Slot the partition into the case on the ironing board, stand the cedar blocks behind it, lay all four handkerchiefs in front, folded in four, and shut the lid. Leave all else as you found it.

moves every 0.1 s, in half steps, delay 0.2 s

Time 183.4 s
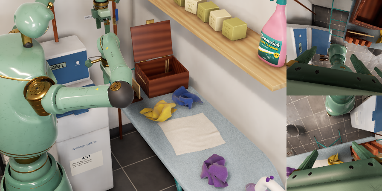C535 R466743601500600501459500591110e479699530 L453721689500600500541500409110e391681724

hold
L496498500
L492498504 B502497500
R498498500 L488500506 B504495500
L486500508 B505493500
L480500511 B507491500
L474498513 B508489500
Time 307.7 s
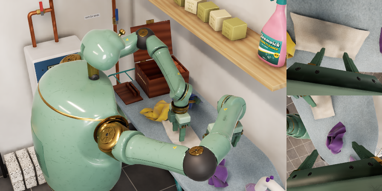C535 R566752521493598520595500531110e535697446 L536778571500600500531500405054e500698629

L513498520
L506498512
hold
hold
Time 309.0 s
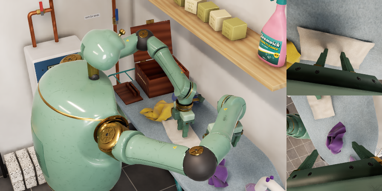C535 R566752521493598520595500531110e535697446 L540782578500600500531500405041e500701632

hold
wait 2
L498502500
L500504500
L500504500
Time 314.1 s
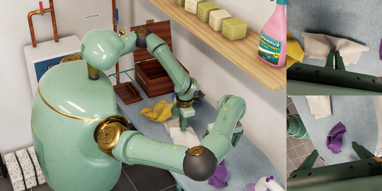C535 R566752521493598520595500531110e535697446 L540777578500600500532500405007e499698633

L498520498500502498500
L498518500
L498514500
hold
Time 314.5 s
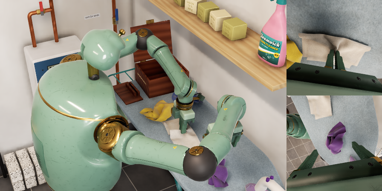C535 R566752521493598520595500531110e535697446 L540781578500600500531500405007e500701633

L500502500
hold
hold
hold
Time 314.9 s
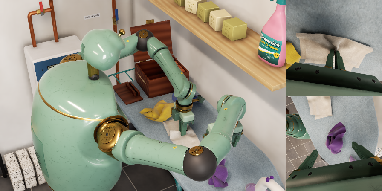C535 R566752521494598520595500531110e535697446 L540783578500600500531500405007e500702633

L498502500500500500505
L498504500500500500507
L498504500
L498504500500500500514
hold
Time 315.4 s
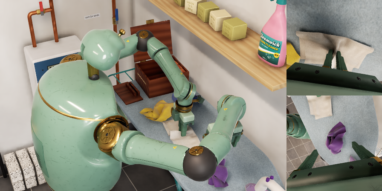C535 R566752521493598520595500531110e535697446 L540783578500600500531500405014e500702633

L498500500500500500514
hold
hold
hold
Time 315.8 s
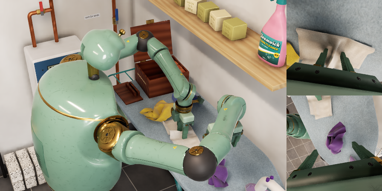C535 R566752521493598520595500531110e535697446 L540784578500600500531500405042e500702633

hold
L498494502500500500508
L496488502500500500519
L496484502
L494484500502500502506
L488488500
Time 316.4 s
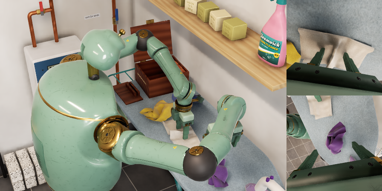C535 R566752521493598520595500531110e535697446 L540782578500600500531500405061e500702633

L480496503500500500506
L476500503
L476502503
L482504500
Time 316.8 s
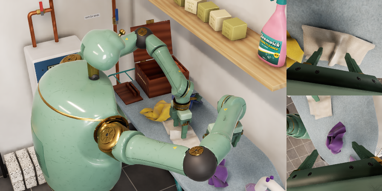C535 R566752521493598520595500531110e535697446 L537781579500600500531500405072e499699634

L488508500
L494510500
L498510500500500500503
L498506500
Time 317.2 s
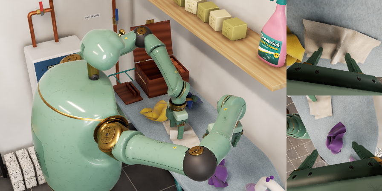C535 R566752521493598520595500531110e535697446 L534782579500600500531500405072e498699635

L498502500
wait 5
L500500500
L500502500
hold
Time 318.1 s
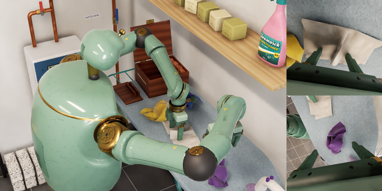C535 R566752521493598520595500531110e535697446 L534783579500600500531500405075e498700635

L498500500500500500497
L498500500500500500509
hold
L500502500
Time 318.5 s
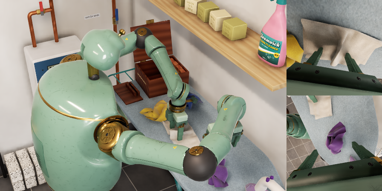C535 R566752521493598520595500531110e535697446 L534784579500600500531500405074e499700635

hold
hold
L500502500
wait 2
L500502498500500500511
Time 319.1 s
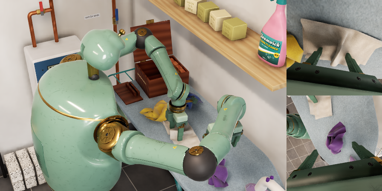C535 R566752521494598520595500531110e535697446 L534784579499600500531501405074e499700635

L500500496
L500500494500500500512
L500500494
L502500494500500500511
L502502492
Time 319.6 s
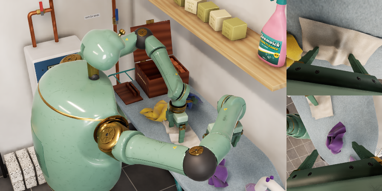C535 R566752521493598520595500531110e535697446 L534784578499600501531501405096e499700635

hold
hold
hold
R502498498 L500490496498500498500
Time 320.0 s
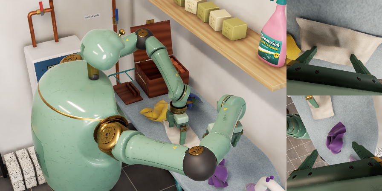C535 R566752521494598520595500531110e535697446 L534784577499600501531501405107e499701633

R502498494 L502478494498502498490
R502496492 L508478486
R502496492 L513486476500500500470
R504496490 L521492465
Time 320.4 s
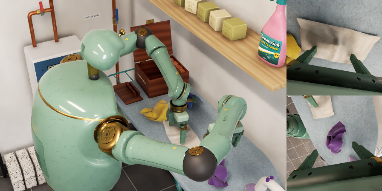C535 R566752520493598520595500531110e535697446 L535781576500600500531500405097e499699634

R506496490 L523494459500500500481
R506494488 L525494455
R504494488 L527494453500500500488
R504496488 L527498455
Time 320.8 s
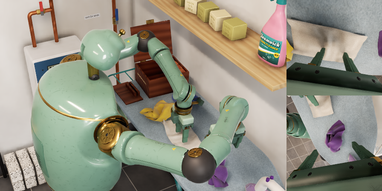C535 R567751518493598520595500531110e534697445 L539780569500600500531500405058e501700627

R506496490 L525502457502500500491
R504494490 L521504463504500500500
R504494492 L519504467504500500494
R502496492 L517504472504500500500
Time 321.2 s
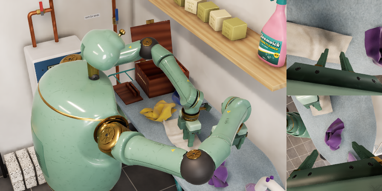C535 R568750516493598520595500531110e534698444 L545780559499600501531501405037e505702616

R502498494 L513504476e507522468
L508502486
hold
hold
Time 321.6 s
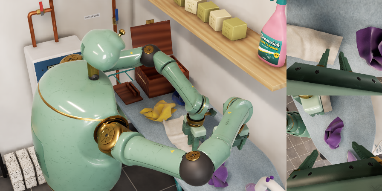C535 R569750514494598520595500531110e533698443 L548781554498600503531504405031e506706607

hold
L500502500502500500500
L502506500502502500500
L502508498
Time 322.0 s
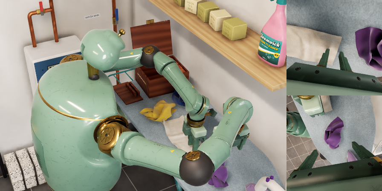C535 R569750514494598520595500531110e533698443 L549781554499600503531504405031e506707607

L502508498500502500500e502516500
L502508498500504500500e502522504
L502508500e502520504
hold
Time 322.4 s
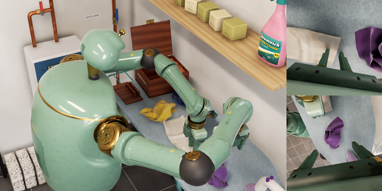C535 R569750514494598520595500531110e533698443 L549783553499600504529505404031e506709606

hold
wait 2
L498500500
L498502500
hold
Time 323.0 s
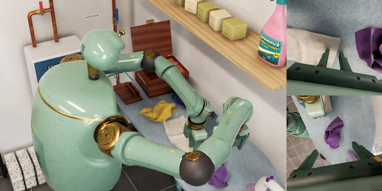C535 R569750514494598520595500531110e533698443 L549783553499600504528504404031e507711607

L500502500
L500502500
L498502500
L498502500
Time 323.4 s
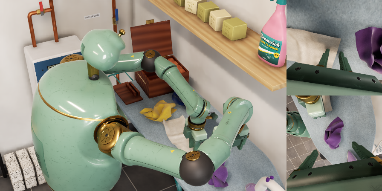C535 R569750514494598520595500531110e533698443 L549784553499600504528505404031e507711607

L498504500
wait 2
L498502502500500500493
L498502504
L496502506500500500490
L496502508
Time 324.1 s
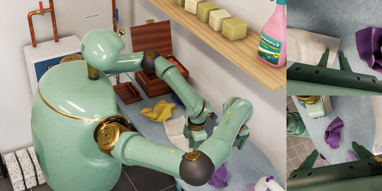C535 R569750514494598520595500531110e533698443 L549784554499600505528505404027e507711607

L496502510500500500492
L496502512500500500492
L496502510500500500495
hold
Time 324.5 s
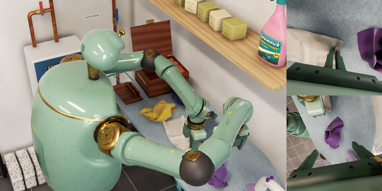C535 R569750514494598520595500531110e533698443 L549784555499600505528505404008e507711608

hold
hold
L498492504
L498484506
L498478508
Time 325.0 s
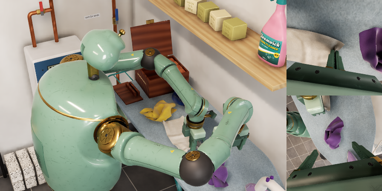C535 R569750514494598520595500531110e533698443 L548784556499600505528505404003e507711609

L496474506498500502500
L498472504
L498476504
hold
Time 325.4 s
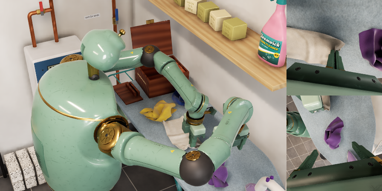C535 R569750514494598520595500531110e533698443 L548780557499600504528504404003e506708611

L498496502
hold
hold
hold
L496488508500504500500
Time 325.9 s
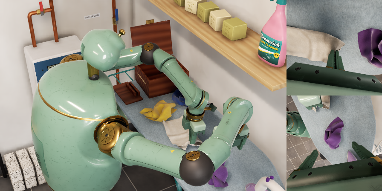C535 R569750514494598520595500531110e533698443 L548777558498600504528504404003e506706612

L494476514502506500500
L492470518502506500500
L490470518500506500500
L490468518500506500500
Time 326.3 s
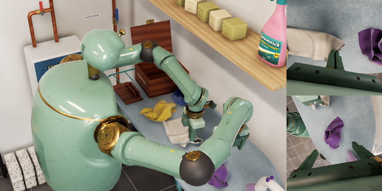C535 R569750514494598520595500531110e533698443 L547774560499600505526505403003e505705614

L491468520502506500500
L491468520502510500500
L489466522504514500500
L489464526504518500500
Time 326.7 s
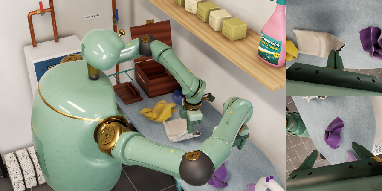C535 R569750514493598520595500531110e533698443 L545767564499600505521505402003e504700618

L487462528504518502500
L487462528504520502500
L487460528506522500500
L487460528508522500500
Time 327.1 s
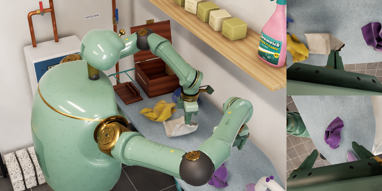C535 R569750514493598520595500531110e533698443 L543760570500600508508508401003e501695623

L487464528508522500500
L487468524510524500500
L487470522512524498500
L487470520514526496500
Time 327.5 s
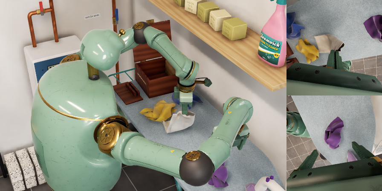C535 R569750514493598520595500531110e533698443 L540752575502599513492513401003e498690627

L489468522514526496500
L489468522514526498500
L487468522514528498500
L487468522514528496500
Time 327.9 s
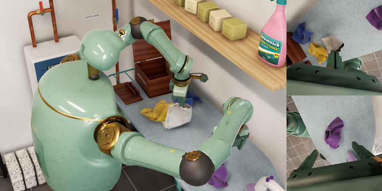C535 R569750514493598520595500531110e533698443 L538745580508597521474523406003e495686629

L487468520514526496500
L486470518514526494500
L488472516514526492500
L488474514514526490500
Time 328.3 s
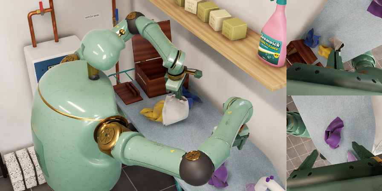C535 R569750514493598520595500531110e533698443 L535739584516595529456533416003e492681632

L488474514512526490500
L488474514512524490500
L490476514512524492500
L490476512512524492500e488498518
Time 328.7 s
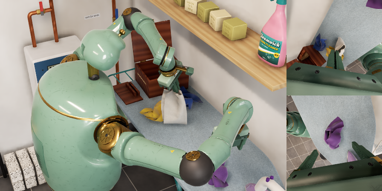C535 R569750514493598520595500531110e533698443 L533733588529590533444544429003e488678635

L490476510510522492500e488500518
L490476512510520490500e486498518
L490476512510520490500e486498518
L490476512508518490500
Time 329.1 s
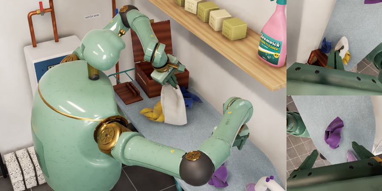C535 R569750514493598520595500531110e533698443 L531728590540585534436552444003e485677639

L492476514508518490500
L494476514506516490500
L494476512506516492500
L494478512506514492500
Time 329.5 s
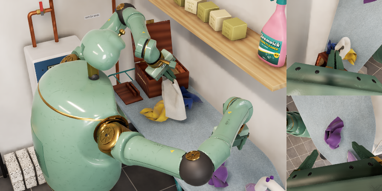C535 R569750514494598520595500531110e533698443 L529723593551580533434561456003e482677644

L494478512506514490500
L494480510506514492500
L494480510506514492500
L494480510504512492500
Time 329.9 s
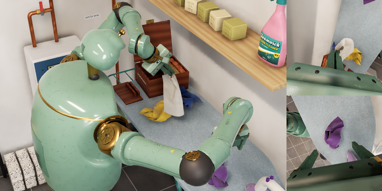C535 R569750514493598520595500531110e533698443 L528718596559575530433566466003e479678649

L494482508504510492500
L496488506504506496500
L498496502
hold
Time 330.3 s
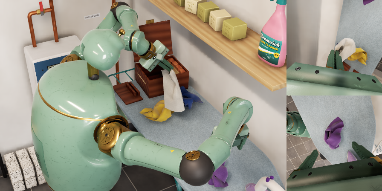C535 R569750514494598520595500531110e533698443 L527715598566571527435571474003e476680653

hold
hold
hold
hold
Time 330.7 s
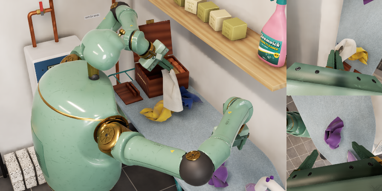C535 R569750514494598520595500531110e533698443 L527714598566571527434571474003e476680654

hold
hold
hold
hold
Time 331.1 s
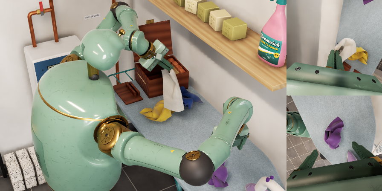C535 R569750514494598520595500531110e533698443 L527714598566571527434571474003e476680654

hold
hold
hold
hold
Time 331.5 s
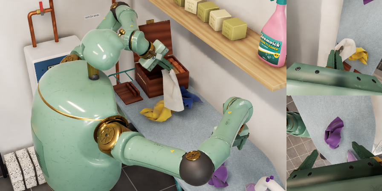C535 R569750514494598520595500531110e533698443 L527714598566571527434571474003e476680654

hold
hold
hold
hold
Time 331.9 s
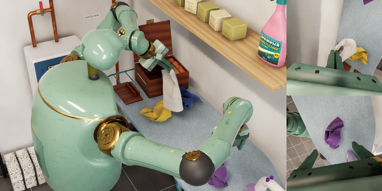C535 R569750514494598520595500531110e533698443 L527714598566571527434571474003e476680654

hold
hold
L494494510500504498500
L491488522500506496500
L489484528500506496500
